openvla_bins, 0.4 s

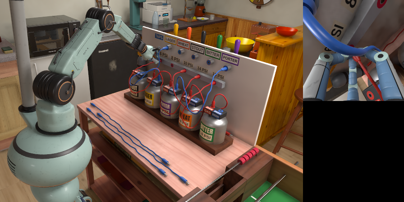R 38 -266 1676, 57 31 76, -47 88 0, 9, tips 0 -9 144, 13 5 145, -13 5 145. Base. Camera 844, 3 -88 -47

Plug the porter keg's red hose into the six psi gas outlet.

126 128 126 128 128 128 35 128 112 133 146 138 137 110 138 137 128 128 128
